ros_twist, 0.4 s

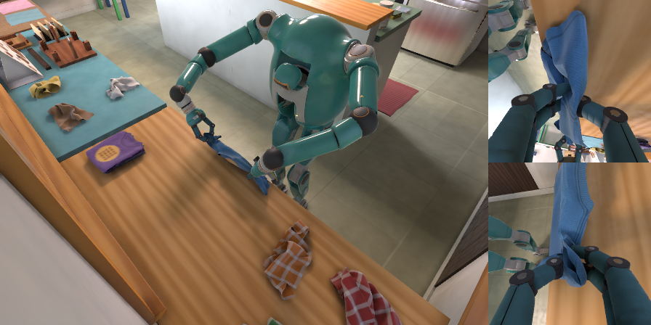R 496 -124 868, -15 62 -77, 99 6 -14, 0, tips 0 -5 142, 12 9 145, -12 7 145. L 500 153 867, -15 -51 -85, 99 -4 -15, 0, tips 0 1 141, 12 -6 145, -12 -8 145. Base. Camera 1044 667 1761, -46 -48 -74, -72 69 0

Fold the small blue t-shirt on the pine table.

right_twist: {linear: {x: 0.096, y: 0.000, z: -0.047}, angular: {x: -0.05, y: 0.13, z: 0.04}}
right_gripper: {position: 0.000}
right_thumb: {thumb_x: 0.000, thumb_y: 0.000, thumb_z: 0.000}
right_index: {index_x: 0.000, index_y: 0.000, index_z: 0.000}
right_middle: {middle_x: 0.000, middle_y: 0.000, middle_z: 0.000}
left_twist: {linear: {x: 0.097, y: -0.001, z: -0.045}, angular: {x: 0.02, y: 0.13, z: -0.05}}
left_gripper: {position: 0.000}
left_thumb: {thumb_x: 0.000, thumb_y: 0.000, thumb_z: 0.000}
left_index: {index_x: 0.000, index_y: 0.000, index_z: 0.000}
left_middle: {middle_x: 0.000, middle_y: 0.000, middle_z: 0.000}
cmd_vel: {linear: {x: 0.000, y: 0.000}, angular: {z: 0.000}}
